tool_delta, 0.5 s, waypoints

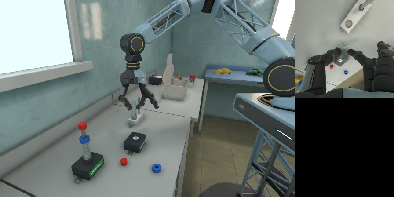R -61 299 679, 1 100 0, 96 -1 28, 18, tips 0 -23 175, 30 103 173, 0 19 177, -30 103 173. Camera 440, 1 36 93, 100 -1 0

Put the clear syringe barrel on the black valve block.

R396483493500500500485t500511496i500493502m500481493r500495503
